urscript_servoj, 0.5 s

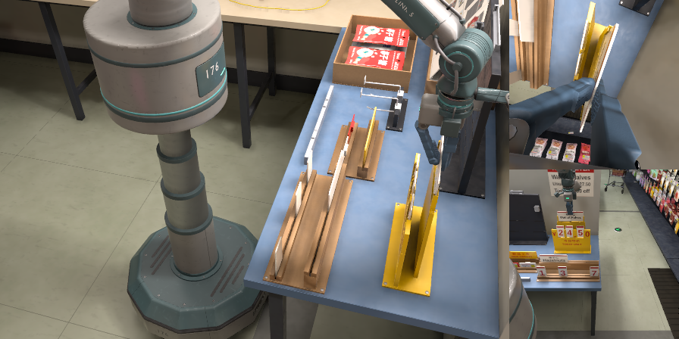R joints 9 70 52 0 57 73, 760 -116 280, 0 -1 -100, 99 14 0, 2. Torso joints 437. Base. Camera 807 -1028 1044, -34 65 -67, 90 43 -4
servoj([0.1557, 1.2293, 0.9136, -0.0067, 0.9882, 1.2785])
rq_move(250)
set_torso([0.437])
set_base([0.000, 0.000, 0.0000])

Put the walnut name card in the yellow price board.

servoj([0.1559, 1.2366, 0.9081, -0.0052, 0.9873, 1.2777])
rq_move(205)
